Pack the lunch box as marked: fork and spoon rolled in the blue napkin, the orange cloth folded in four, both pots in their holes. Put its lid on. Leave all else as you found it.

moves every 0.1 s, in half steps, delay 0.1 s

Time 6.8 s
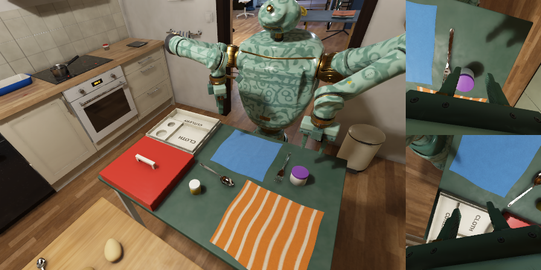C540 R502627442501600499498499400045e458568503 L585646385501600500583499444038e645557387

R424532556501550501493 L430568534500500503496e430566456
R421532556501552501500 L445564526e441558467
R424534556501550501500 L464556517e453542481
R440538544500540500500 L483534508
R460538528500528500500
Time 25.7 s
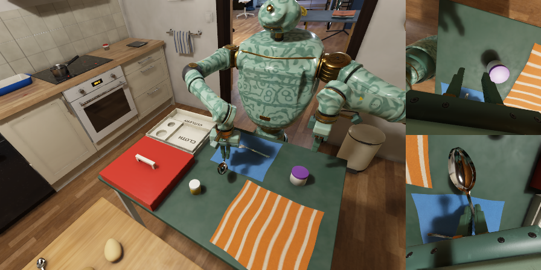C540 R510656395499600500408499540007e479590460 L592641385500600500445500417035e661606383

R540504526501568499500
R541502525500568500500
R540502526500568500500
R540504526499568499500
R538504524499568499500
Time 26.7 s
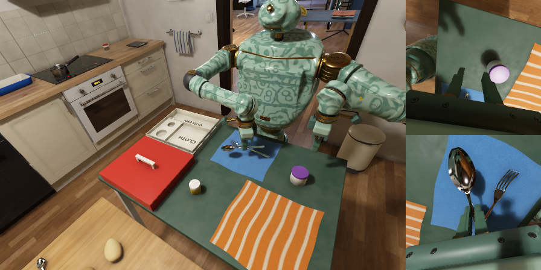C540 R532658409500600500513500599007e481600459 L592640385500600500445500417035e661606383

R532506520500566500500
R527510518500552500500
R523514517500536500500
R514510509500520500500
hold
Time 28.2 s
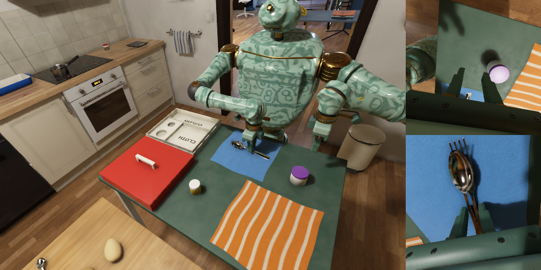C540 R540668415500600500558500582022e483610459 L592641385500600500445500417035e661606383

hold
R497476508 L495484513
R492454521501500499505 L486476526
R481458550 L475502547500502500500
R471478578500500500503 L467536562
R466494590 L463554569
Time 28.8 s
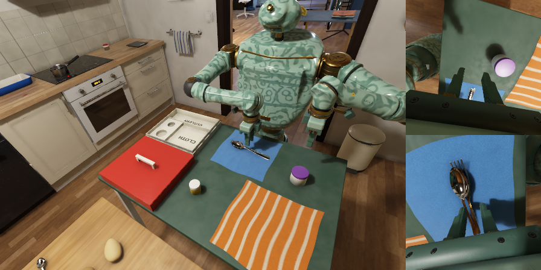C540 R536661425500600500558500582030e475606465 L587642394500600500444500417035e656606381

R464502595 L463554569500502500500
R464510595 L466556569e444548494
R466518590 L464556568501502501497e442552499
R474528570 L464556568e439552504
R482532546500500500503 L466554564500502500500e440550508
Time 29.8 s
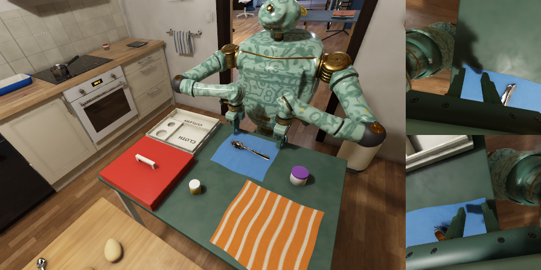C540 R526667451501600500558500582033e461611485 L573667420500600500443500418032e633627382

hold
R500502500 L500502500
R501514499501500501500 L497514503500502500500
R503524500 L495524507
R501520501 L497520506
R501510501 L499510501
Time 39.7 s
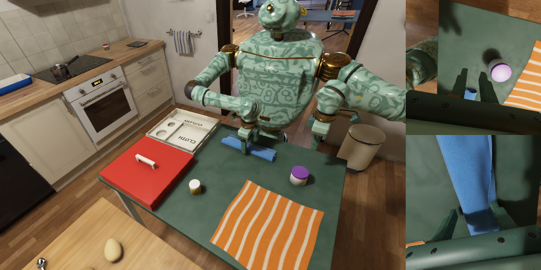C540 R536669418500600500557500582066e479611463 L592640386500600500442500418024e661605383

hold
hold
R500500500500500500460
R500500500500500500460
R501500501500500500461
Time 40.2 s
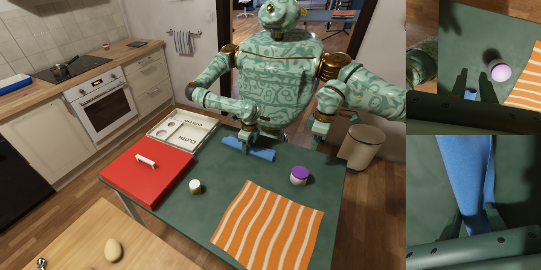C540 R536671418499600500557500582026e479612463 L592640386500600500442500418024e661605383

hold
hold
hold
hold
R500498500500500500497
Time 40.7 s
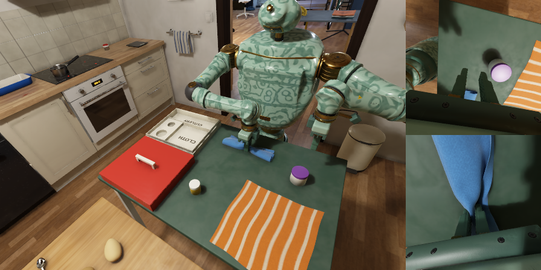C540 R536671418499600500557500582009e479612463 L592640386500600500442500418024e661605383

hold
R500498500500500500497
hold
R500494503
R500470503
R497440503
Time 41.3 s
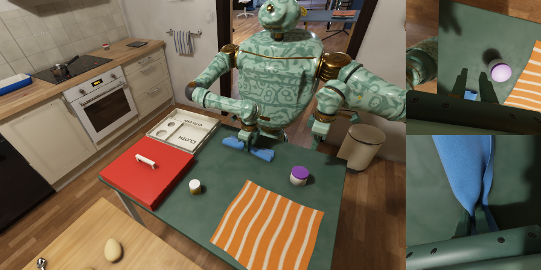C540 R536669418500600500557500582009e479610463 L592641386500600500442500418024e661605383

R484420512
R465416521
R442430534500498500500
R424448545
R414468551
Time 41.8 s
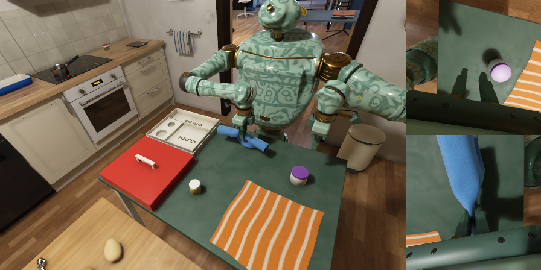C540 R526650423500600499556501583009e468598471 L592641386500600500442500418024e661605383

R410482555501498501500
R407492555
R408498554
R408502554501498501500
R407500555
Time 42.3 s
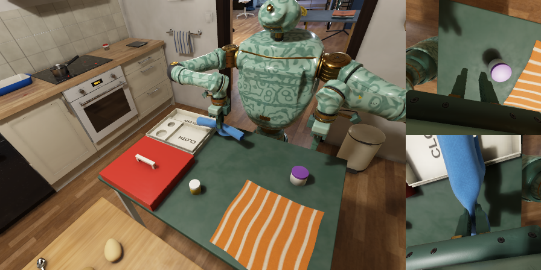C540 R502647437500600499555500583009e455596496 L592640386500600500442500418024e661605383

R407500555
R408500554
R408500554501498501500
R408498554
R408500554
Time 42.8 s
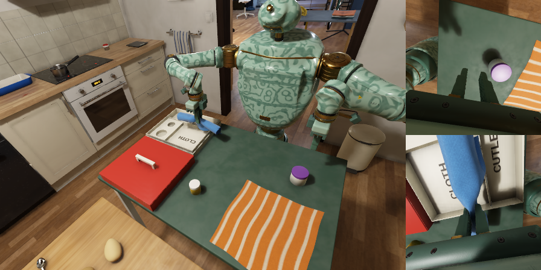C540 R477647451500600500554500584009e451594522 L592640386500600500442500418024e661605383

R413504552501498501500
R434524541
R463546531
R494554532
R519548542
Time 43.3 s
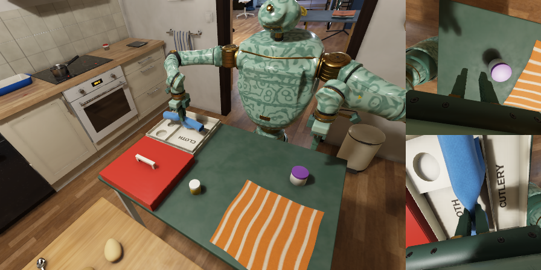C540 R460654463500600500553500585009e452597536 L592641386500600500442500418024e661605383

R533530551
R537516556
R534518553
R528528545
R521532535
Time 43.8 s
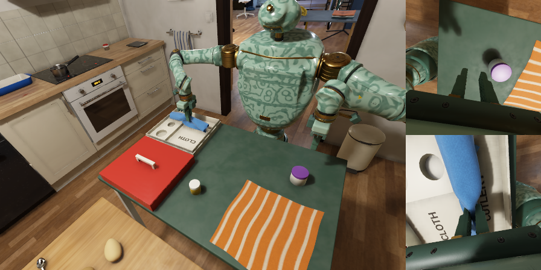C540 R468662476500600500553500585009e456598548 L592640386500600500442500418024e661605383

R517532528
R512520516
hold
R501500501
R500500500500500500497
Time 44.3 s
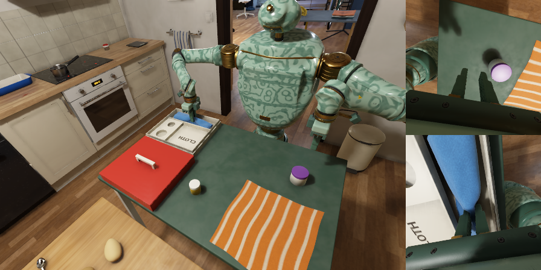C540 R471668481500600500553500585009e457599551 L592640386500600500442500418024e661605383

hold
R500498500500500500497
hold
R500498500499500501527
hold
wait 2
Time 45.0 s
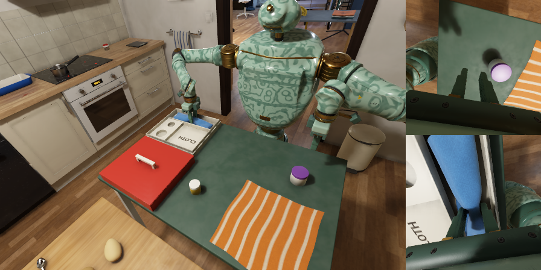C540 R471668481500600499553501585036e457599551 L592640386500600500442500418024e661605383

R501496501
R501476501
R501452499
R505434490
R512424478
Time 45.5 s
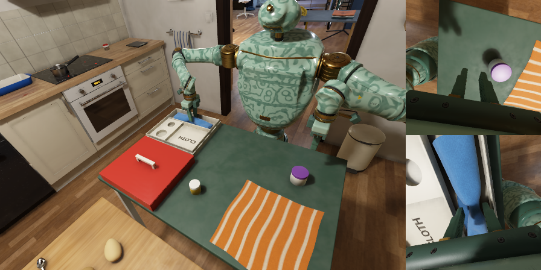C540 R471661481500600499553501585036e457597551 L592640386500600500442500418024e661605383

R526432457e480484442
R534446442
R531460442
R528472453
R517484474
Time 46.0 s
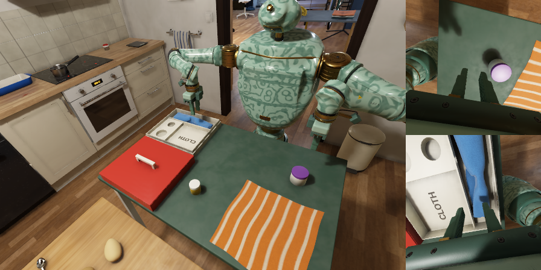C540 R478646468500600500553500585036e452594534 L592641386500600500442500418024e661605383

hold
hold
hold
R500498500
B502503500
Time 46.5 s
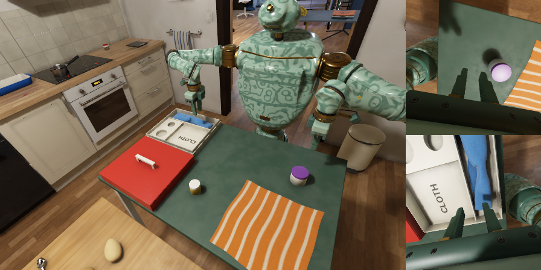C540 R480644466500600500553500585036e452594533 L592640386500600499442500418024e661605383

B507508500
B512513500
B515518500
B519522500
B522526500
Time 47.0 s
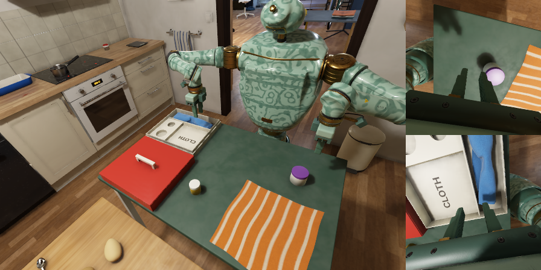C540 R482644458500600500553500585036e454594523 L594640378500600499442500418024e664605373

B524529500
B526530500
B527531500
B526530500
B524529500
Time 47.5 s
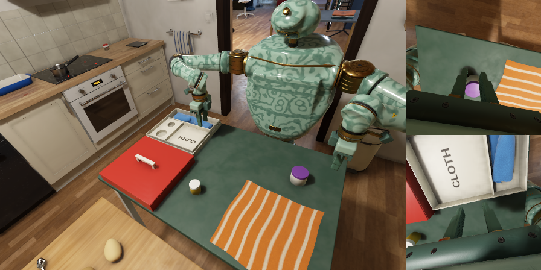C540 R488644437500600500553500585036e460594503 L600641357500600500442500418024e670605353

B522527500
B520523500
B516518500
B512514500
B507508500
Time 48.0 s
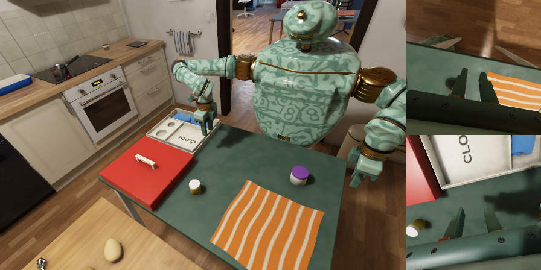C540 R492644422500600500553500585036e464594488 L604641342500600500442500418024e674605338

hold
hold
hold
hold
R508488479 L484494488500500500504
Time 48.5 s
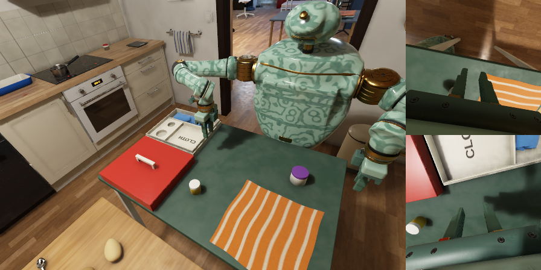C540 R492644420500600500553500585036e465594487 L605640340500600499442500418024e674605337

R512482457501500499504 L462492476501500501510
R516498429501502499500 L441512462
R523520409500502500503 L427538453500500500506
R526530401500502500500 L422550450
R527532399499502499500 L419550449499500501506e420550495
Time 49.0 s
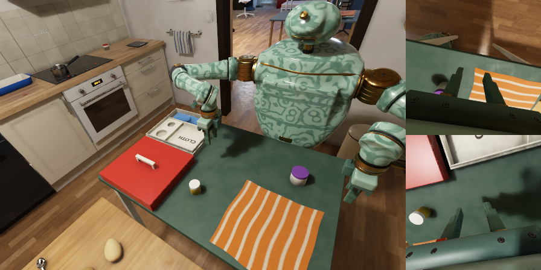C540 R497645403500600501554499584043e464595465 L591645331501600501442501418040e658610333

R527530399 L419550449e415552502
R526530401497502500505 L420552448499500501506e415548507
R526532401 L422552447e414542513
R526532401497502500500 L423552451e414540519
R526532401 L439552463e430536521
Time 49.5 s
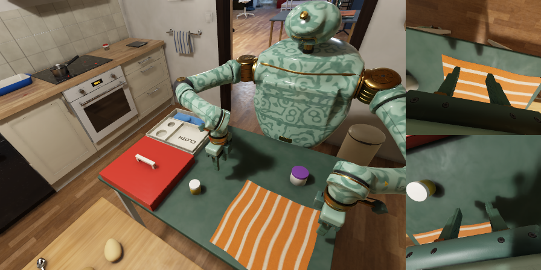C540 R504654376500600501555499583048e473599438 L569659317501600501442501418052e634621335

R526532401499502501505 L460550477e454532520
R527532399499502501500 L482530486
R527532405497502500500 L496510496499498501503
R521538425497502500500
R512540448 L500498503499500501500
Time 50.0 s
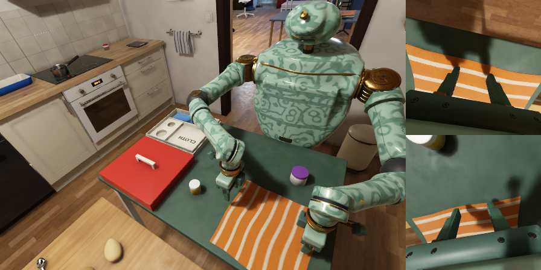C540 R511663350501600501557499582053e490604417 L561667312500600501443501418055e628625338

R504526475
hold
R500500500
hold
R500502500 L501502499
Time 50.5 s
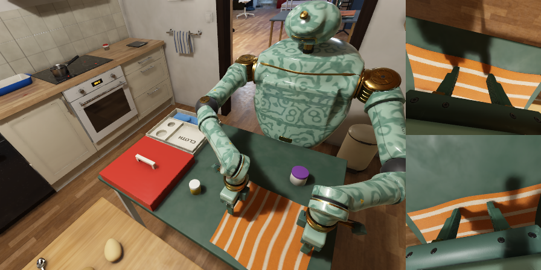C540 R512667345500600500557500582053e493606415 L561667313500600500443500418055e628626338

R496514496500502500500 L499514496
R492526491 L495524494499500499500
R495524494 L494522497
R499514499 L497512500
L500512500500500500497
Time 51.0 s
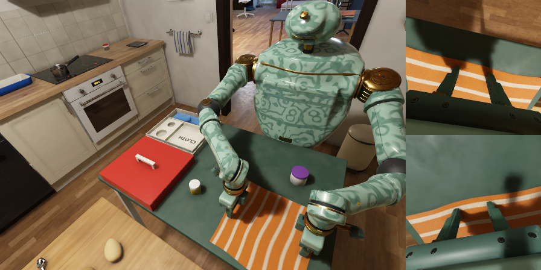C540 R511671343500600500558500582053e495608414 L560670311500600499443500418055e626627339

R500510500500500500490 L500510500501500499490
R500510503 L503510503501500499490
R501508504500500500490 L504508504500500500490
R503508506500500500490 L504508507501500501490
R504508507500500500490 L505508509503500500490
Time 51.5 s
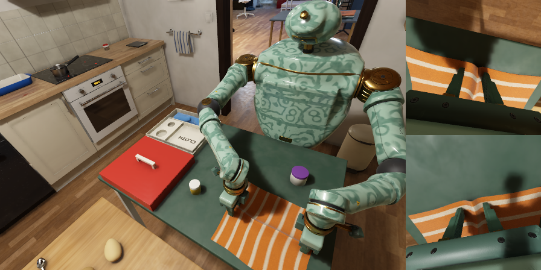C540 R511671344500600500558500582033e494608414 L561670312500600499443499418033e627627339

R504508507500500500490 L507508507501500499490
R504508507500500500490 L505506506500500500490
R504506507500500500490 L505508506500500500490
R504508507501500499491 L505508506501500499492
R504508507501500499494 L505506506501500499493
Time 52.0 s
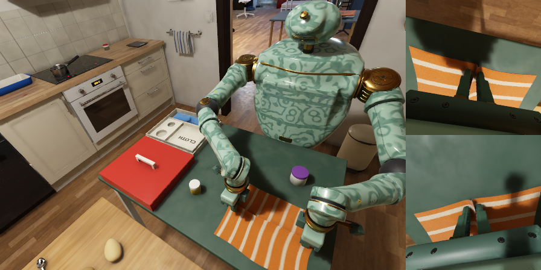C540 R512671345500600499558501582008e493608415 L562670313500600499443499418007e629628338

L505506506
R501506504500500500495 L504508504
hold
hold
hold
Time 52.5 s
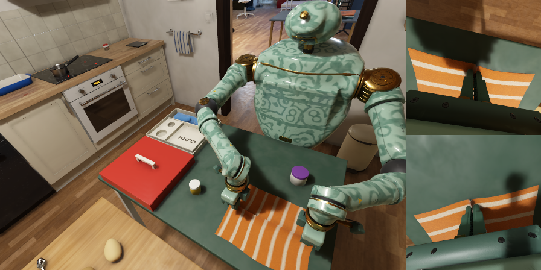C540 R513671346500600499558501582002e493608416 L562670314500600499443499418004e630628338

R501476501503500500500 L500478503
R503444503 L499444501
R501414501 L496412498503500500495
R499400501 L494398500
R490396495501498499500 L490394498
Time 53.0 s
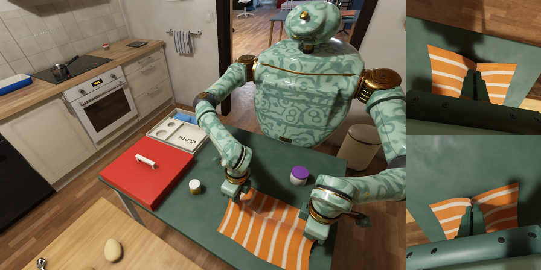C540 R512655346500600500558500581002e491598415 L561654314500600500443500418003e628617334

R482402489503496500500 L482402495501498499500
R460424480501496501500 L458424484
R439454474500496500500 L439454477500498500500
R444504489 L448502493499498501500
R468544510 L472542514e480538513
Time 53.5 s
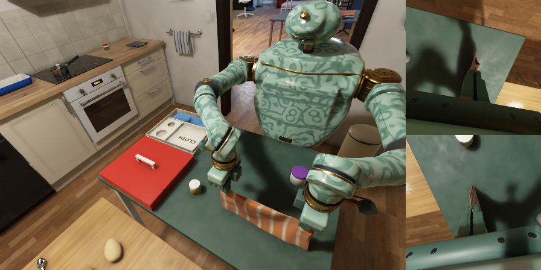C540 R501639342501600501556499583002e495588413 L551638310501600502444502417003e615603335

R503560533 L503562536499498501500
R526558549 L526562549
R536554557 L537556556
R537552558500500500500 L540554559
R538550557 L538550557501500499500
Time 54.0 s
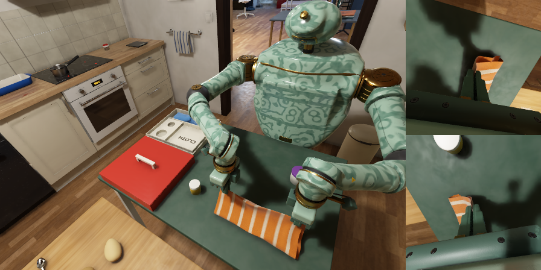C540 R507655354499600500555500583002e484598423 L556654323500600500445500417003e626617335

R537546556 L538548557
R536542554 L538544557
R534538553 L537540556e539534508
R532534550 L534536550e534532507
R529530544500500500528 L531530543501500499528e528524507
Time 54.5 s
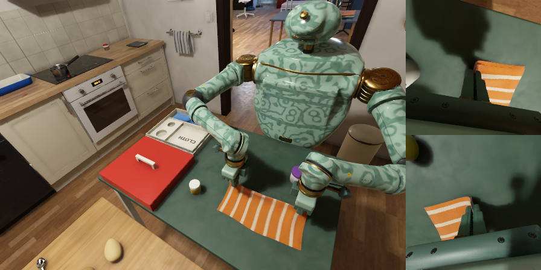C540 R516666368500600500555500583002e479606430 L566665337500600500445500417003e637626336

R519518526 L519518526
hold
hold
R501498501 L500498503500500500500
R509494513 L508494515
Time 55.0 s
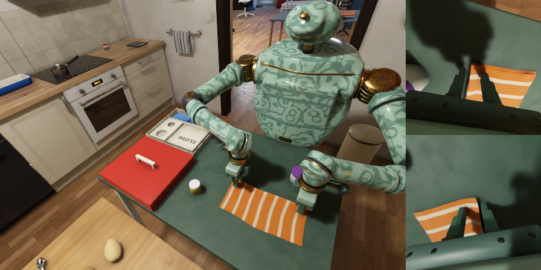C540 R518669372500600500555500583030e478608432 L568668341500600501445501417031e639627337

R517490528 L520490528
R524480538 L525480537
R526474541 L526474541
R525472537 L524472538
R520476531 L521476529
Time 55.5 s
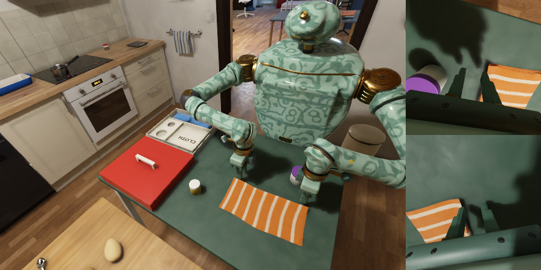C540 R524664381500600500555500583030e476606435 L574663350500600500445500417031e644623335

R510486517 L512484516
hold
hold
hold
R506488489500488500506 L509478498
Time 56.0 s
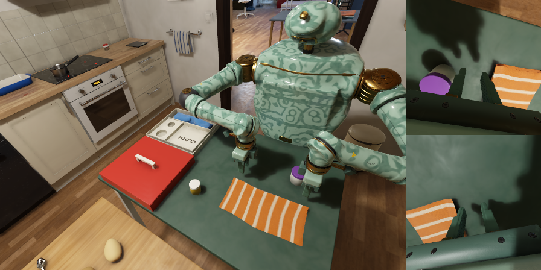C540 R526662383500600501555500583030e476605435 L575661352500600501445501417031e644621334

R508480476500472500521 L517458492
R512484462500454500500 L538450479499500501500
R515494454500438500515 L557448470e558464496
R518498446500430500500 L567448466e566466502
R518502440500428500512 L568450465
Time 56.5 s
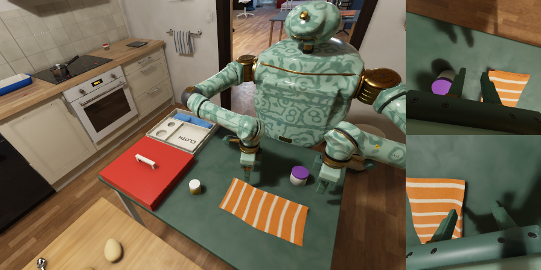C540 R529659372500600501512499599066e481600426 L587648346500600500445500417031e656611333

R519502437497428500500 L570452464
R517502439497430500508 L567456466
R518502440499428499500 L556474473
R518504440499428499509 L541494479
R517504441497430500500 L520502490
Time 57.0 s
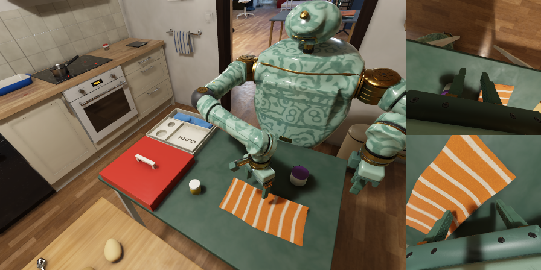C540 R534660355501600501447499585095e493596414 L603640338500600500445500417031e673604336

R515506448497432500500 L506502497
R512512460497446500500
R508516471499464501500
R504512483499482501500
R502504496499494501503
